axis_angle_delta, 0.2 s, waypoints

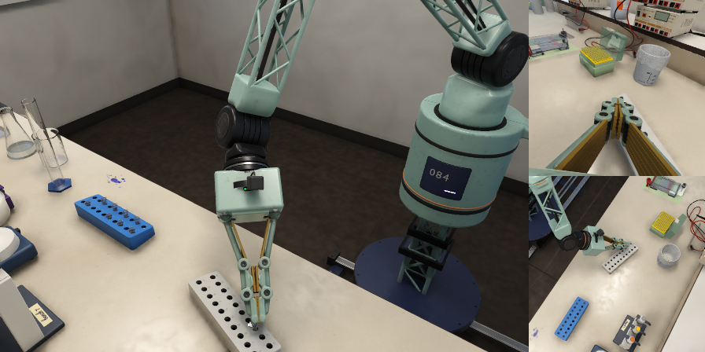R 905 -129 971, 61 55 -57, 67 -74 0, 0. Camera 1232 118 1537, -66 -47 -58, -58 81 0

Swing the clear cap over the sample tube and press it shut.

position: 0.1 0.1 -0.9; rotation: -0.61 0.64 -0.47 0.7
